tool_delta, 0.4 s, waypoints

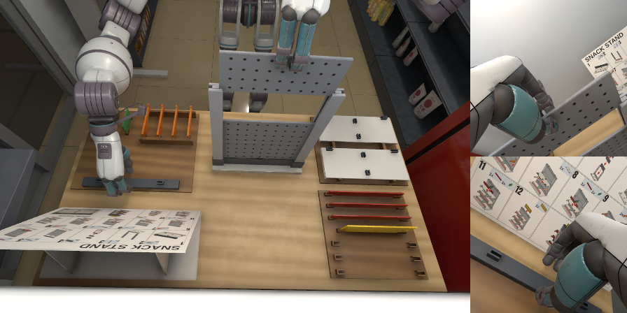R -293 719 294, 0 100 0, 0 0 -100, 38, tips 21 29 153, 30 87 155, 6 87 155. L 107 319 374, -1 99 -11, 13 11 99, 1, tips 22 -48 153, 29 -70 154, 5 -68 154. Base. Camera 1639, 4 89 46, 100 -4 0

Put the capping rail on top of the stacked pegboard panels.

R500499523500500500500t501500500i499500500 L500508569500500500499t500482494i500510496m501506497 B500500500
